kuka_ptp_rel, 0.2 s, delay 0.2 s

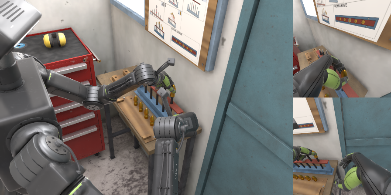R joints 40 52 -31 127 53 -68 80, 478 -137 239, 12 67 -74, 98 -18 0, 40, tips 15 19 124, 24 75 125, 6 74 125, -10 40 66, -22 39 60. L joints 47 0 -38 96 -18 -108 104, 596 65 212, 55 -24 -80, -41 -91 -1, 15, tips 19 -32 124, 24 -63 125, 7 -62 124, -10 -43 56, -22 -41 51. Torso joints 429. Base. Camera 78 -614 818, 39 69 -61, 87 -49 1

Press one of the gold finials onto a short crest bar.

R: GRIP(41.0)
L: PTP_REL {A1 0.06, A2 -0.05, A3 0.01, A4 -0.11, A5 0.00, A6 0.02, A7 -0.01}
L: GRIP(0.4)
